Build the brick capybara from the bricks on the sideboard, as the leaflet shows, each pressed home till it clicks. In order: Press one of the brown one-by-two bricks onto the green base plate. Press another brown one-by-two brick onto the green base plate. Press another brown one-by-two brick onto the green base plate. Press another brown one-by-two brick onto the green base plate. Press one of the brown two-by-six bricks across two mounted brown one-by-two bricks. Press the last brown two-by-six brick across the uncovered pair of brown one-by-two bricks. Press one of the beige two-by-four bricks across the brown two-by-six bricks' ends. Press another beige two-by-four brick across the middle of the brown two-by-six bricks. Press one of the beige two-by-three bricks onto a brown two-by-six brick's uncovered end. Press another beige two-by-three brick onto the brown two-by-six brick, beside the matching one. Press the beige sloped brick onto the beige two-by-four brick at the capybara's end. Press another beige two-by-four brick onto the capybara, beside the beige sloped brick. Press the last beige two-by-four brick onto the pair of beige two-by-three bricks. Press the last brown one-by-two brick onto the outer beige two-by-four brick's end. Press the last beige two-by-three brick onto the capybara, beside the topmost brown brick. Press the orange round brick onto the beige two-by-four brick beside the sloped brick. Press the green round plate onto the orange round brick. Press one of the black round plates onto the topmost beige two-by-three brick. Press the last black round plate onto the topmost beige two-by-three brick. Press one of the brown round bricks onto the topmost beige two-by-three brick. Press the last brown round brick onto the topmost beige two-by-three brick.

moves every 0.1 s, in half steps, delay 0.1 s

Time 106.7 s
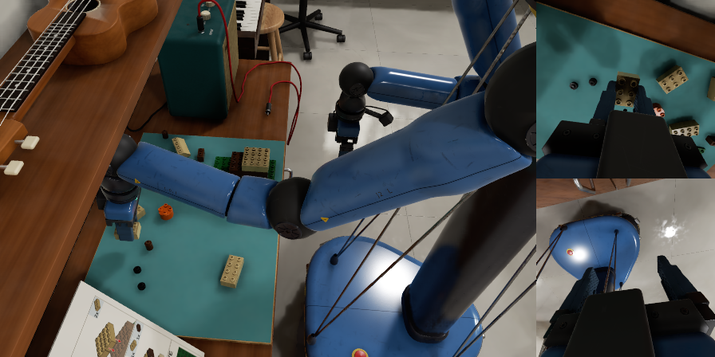C549 R555695442500600500507500600094e635638436 L435685377485599499497500600030e518632350

L566486597500504498500
L566486597500504500500
L569488593500504500500
L569490593500504500500
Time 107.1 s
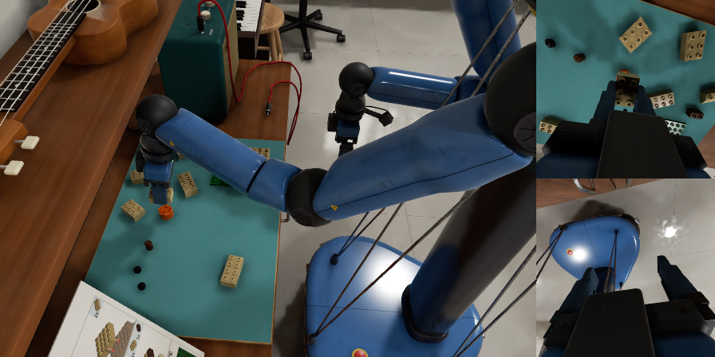C549 R555695442500600500507500600094e635638436 L450682398486599500500500600030e526635358

L573492590500504498500
L578492587500504498500
L581492581502504500500
L583494577502504500500
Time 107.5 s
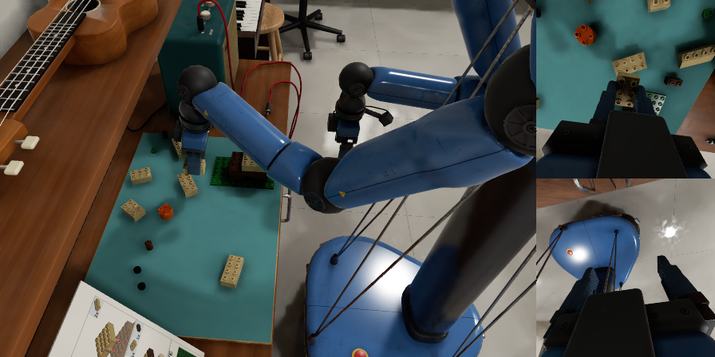C549 R555695442500600500507500600094e635638436 L467680418486599500503501600030e533637366

L581496567500504498500
L573498553500504498500
L551500534
L530500517500502500500
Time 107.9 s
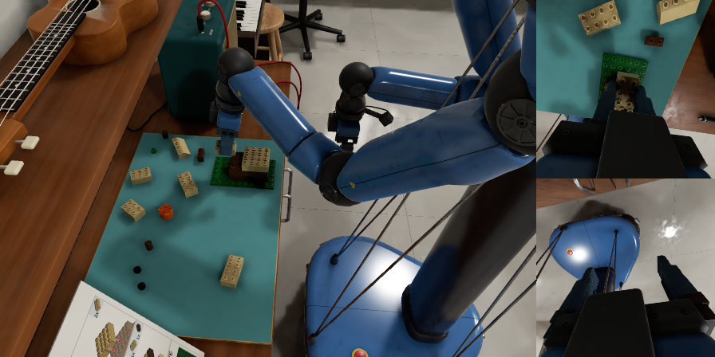C549 R555695442500600500507500600094e635638436 L484679432486599501506500600030e541638371

L513500508
L504500503
hold
hold
hold
